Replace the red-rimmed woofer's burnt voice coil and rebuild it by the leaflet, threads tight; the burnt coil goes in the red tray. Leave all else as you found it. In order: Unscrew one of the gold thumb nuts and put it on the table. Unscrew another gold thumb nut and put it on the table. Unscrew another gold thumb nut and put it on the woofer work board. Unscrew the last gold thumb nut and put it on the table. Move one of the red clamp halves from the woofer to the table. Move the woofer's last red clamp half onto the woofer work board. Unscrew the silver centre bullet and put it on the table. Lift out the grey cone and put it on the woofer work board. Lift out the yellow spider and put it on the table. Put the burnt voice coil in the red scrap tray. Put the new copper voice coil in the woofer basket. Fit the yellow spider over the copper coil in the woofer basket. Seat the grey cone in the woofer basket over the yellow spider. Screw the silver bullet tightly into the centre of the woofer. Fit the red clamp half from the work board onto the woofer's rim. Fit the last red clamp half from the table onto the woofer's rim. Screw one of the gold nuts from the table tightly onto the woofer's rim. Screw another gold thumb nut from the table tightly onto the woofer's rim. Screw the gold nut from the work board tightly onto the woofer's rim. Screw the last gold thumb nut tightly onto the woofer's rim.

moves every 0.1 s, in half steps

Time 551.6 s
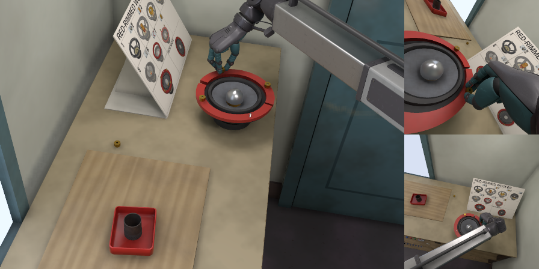C544 R533732566500600500406500465009t515535622i524559622m506558623r492529566l483531559e569680558

R498504499501588498500l501500499
R498504499501608498500t501518493i499493498m500492497
R498504499502610501500t501516494i498495498m500493497
R498502499502612501500t503521491i498492498m500491496
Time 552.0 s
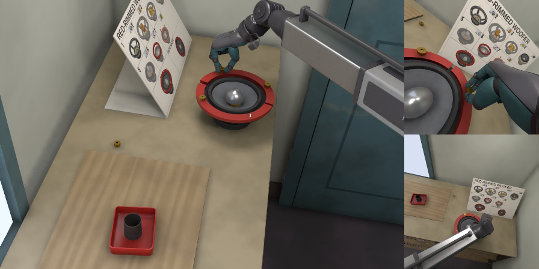C544 R533732565501600499409501542008t514535622i524559622m506559623r492529565l483531557e573680539

R498504499503612499500t503522491m499489496r500500498l501500500
R499504502503612499500i498490497m499489495
R499504502504608500500t502518493i498492498m500491496l501500499
R499504502504608497500t501512496i499496499m501495498
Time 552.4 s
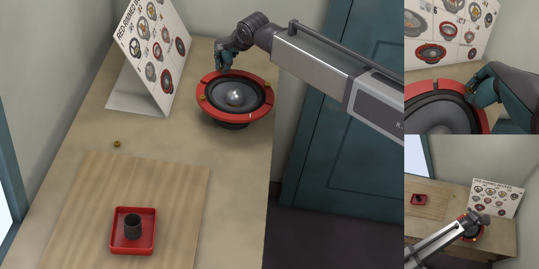C544 R533733565499600499459501591007t515536622i524558622m505558623r492529564l483531557e563680522

R499504502504610497500t501509497i499497499m501497499
R499504502504614497500t500507498i499498499m500497499l501500501
R499504502504614497500t500505498i499499500r499500500l501500503
R499504502502612496500t500504499m500498499r499500503l501500505
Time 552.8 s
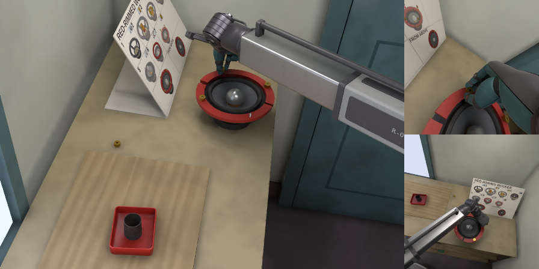C544 R533733565499600500548500588010t514534622i524559622m506559623r492529564l483531557e543680520

R499504502501608498500t500503499i500499500l500500502
R500504500501570498500t500502500m500499500r500500499
R500502500499526497500t500501500i500501500m500501500l500500498
Rt501500500l501500498
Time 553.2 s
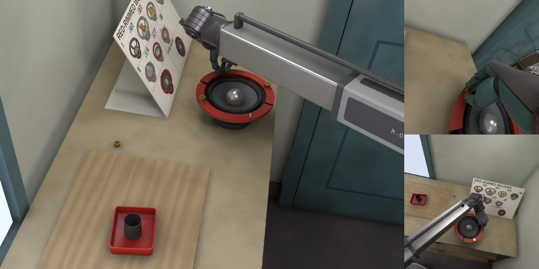C544 R533733565500600500580500560011t514533622i524560622m507560623r492529565l482530558e531680527

Rt501499500m500501500r500500498
Ri500501500m500501500
Rt500497500i500503501m500503500
Rt501494500i500508501m500506500r500500503l500500502
Rt501493500l500501508
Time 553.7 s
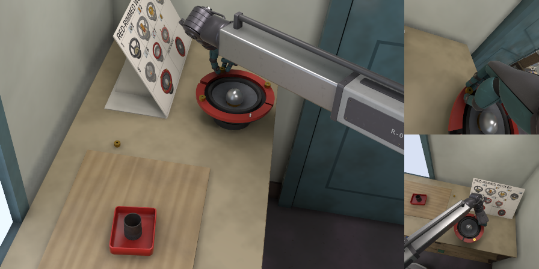C544 R533733565500600500580500560015t514532622i524562623m507562623r492529564l483530557e530681528

Rt501494499i500504500r499501509l500501507
Rl500500506
Ri500499500r499501505l500501506
R500500500500496500500r500501503l500501506
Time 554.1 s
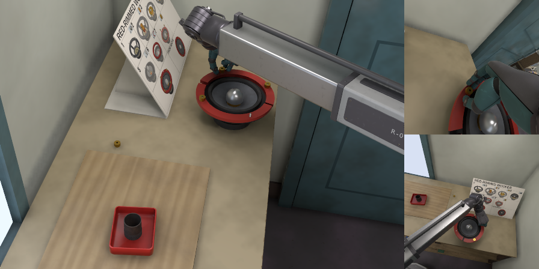C544 R533733565500600500580500560026t515526621i524567623m507567623r492530573l482531565e530681528

R500498500500458500500r500501503l500502505
R498496499498416499500t500500501r500501503l500501502
R499496497500394500500t500501501l500501502
R501498498499388502500t500503501
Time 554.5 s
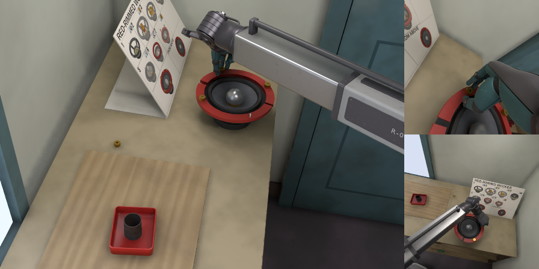C544 R533733565501600499540501592026t515526622i524567623m507567623r492531577l482532569e542680520

R503498499499388502500
R502498501499390502500
R502498501499388502500
R502498501500388504500
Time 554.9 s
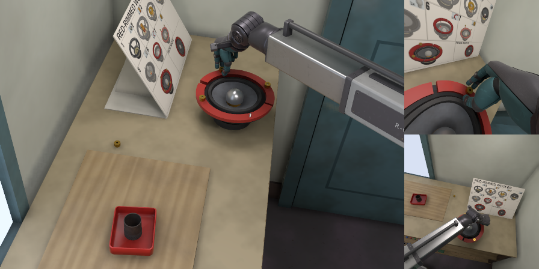C544 R533732565502600499458502591023t515528622i524567623m507567623r492531578l482532570e562679522

R501498503500390504500
R501500503498390504500
R501500503496388503500
R500500504498388504500
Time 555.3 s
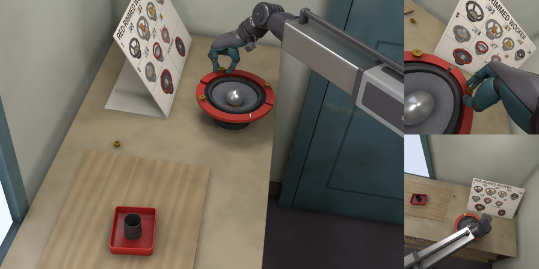C544 R533732565502600500405502531023t515528622i524567623m507567623r492531578l482532570e573679538

R500500504498386504500
R499500502496392503500
R499500502496432500500
R499498502497474501500
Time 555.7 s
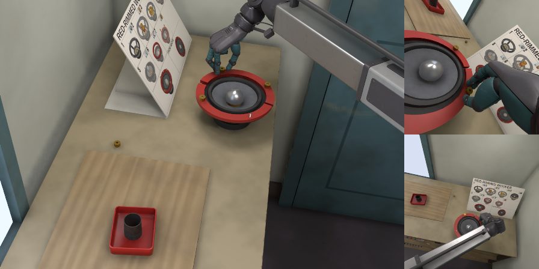C544 R533733566500600501408501461023t515528622i524567623m507567623r492531578l482532570e569680557

hold
hold
Rt500502500i500495499m500498500
Rt500505500i500492499m500495500
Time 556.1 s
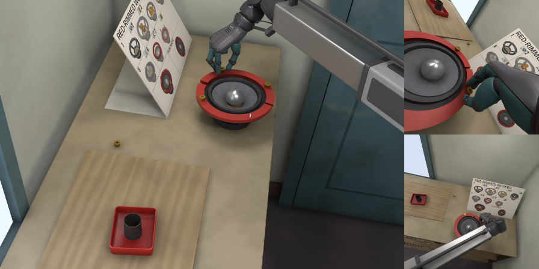C544 R533732566500600500409500459022t515529622i524566623m507566623r492531578l482532570e569680558

Rt500505500m500494500
Rt499505500m500494500
Rt500502499i499501500m500499499
Rt500508497i499498500m499497498r500499497l501500499
Rt501514494i498495498m499494496r500499496l502499496
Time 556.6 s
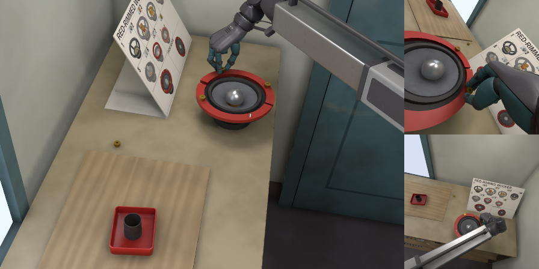C544 R533732566500600500409500459013t515534622i524561623m506562623r492531578l482532570e569680558

Rt501515494i499493498m499493497r500499496
R497500501500504500500t501515494i499492498m500492497r500499496l502499496
R498500499501542498500i499492498m500492497r500499496l501499496
R498500499501584498500t501516494i498491498m500492497r500499496
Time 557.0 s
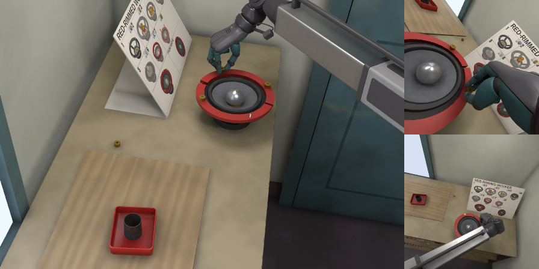C544 R533732566501600500404501472009t516536621i524560622m506560622r492530573l483531564e570680555

R499500497500606500500t501517494m500492497r500499496l501499496
R498500499502610501500t503519492i498491497m500490496r500499496l501500496
R498500499503610499500r500499496
R498500499503610499500r500499496l500500498
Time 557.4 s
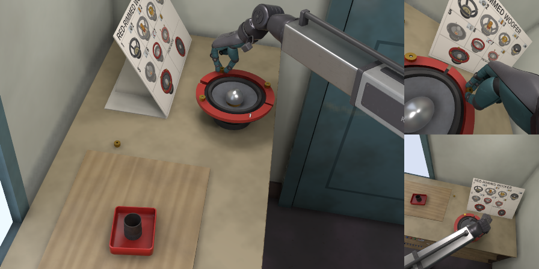C544 R533732565501600498419501558008t514536621i524559622m507560622r492528568l484530559e572680534

R498500499504610500500t504518492r500500496l500500498
R498500499505608498500
R497500501504610497500
R497500501503610499500t504518492i498490497r500500497
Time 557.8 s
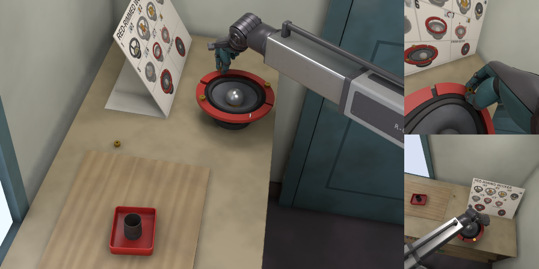C544 R533733565499600499486501599008t514536621i524559622m507560622r492528566l483530557e559680520

R499500502503610499500
R499500502502612496500
R499500502502612496500
R499500502502608496500t504516494i498492498m499491497
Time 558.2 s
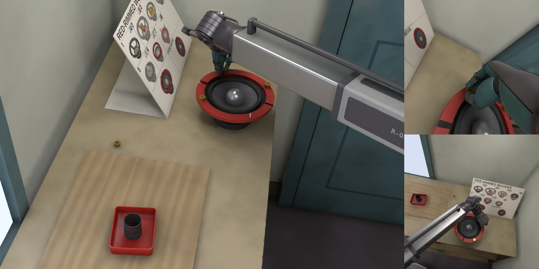C544 R533733565499600500564501577008t514536621i524559622m507560622r492528565l483530557e538680522

R499500502500574496500t502507498i499497499m499496499r500500499
R499500502499530497500t500500499i500501500m500501500r500500501
Rt500499500r500500501
R500500500i500501500r500500499
Rt501500500i500501500m500501500r500500499
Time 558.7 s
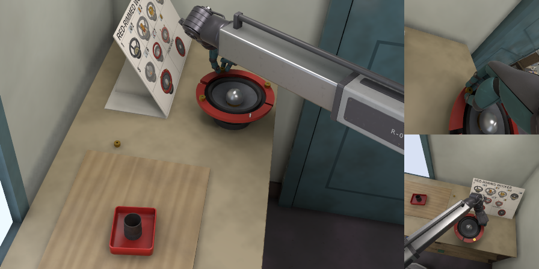C544 R533733565500600500580500560012t514534621i524561622m507562623r492528565l483530557e530680527

Rt501499500i500502500m500503500
Rt501497500i500504500m500504500
hold
Rt500497500m500502500r500500503l500500502
R500500500500498500500t500498500i500502500m500501500r499501505l499501508
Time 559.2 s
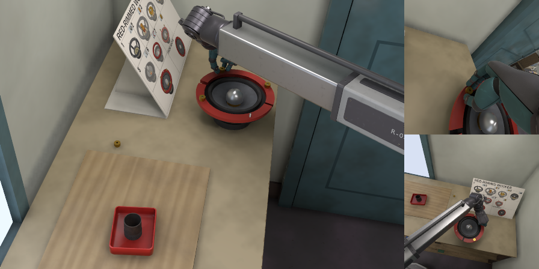C544 R533733565500600500580500560019t515531621i524564622m507565623r493528566l483530557e530680527

R500500500500462500500t500498500m500501500r499501505
R500500500498418499500r499501504l500501505
R503498499498394499500i500501501r499502505l501500505
R501498498499388502500r500502506l501500505
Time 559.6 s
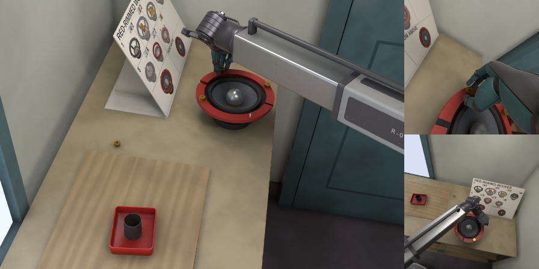C544 R533733565501600499550500587022t515529621i524566622m507566623r492529572l482531564e542680521

R501498498499390502500r500502504
R503498499499388502500r500501503
R502498501499388502500l500501502
R502498501498390504500
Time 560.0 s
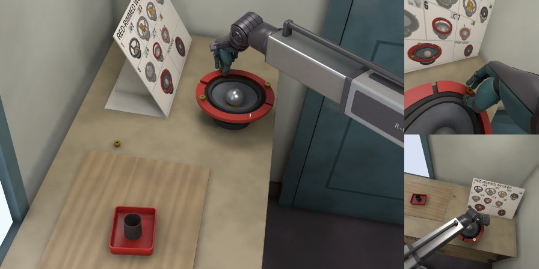C544 R533732565502600499469502595022t515529621i524566623m507566623r492531577l483531568e562679522

R502500501498390504500
R501500503498390504500l500501501
R501500503498390504500l500501501
R500500504498390504500
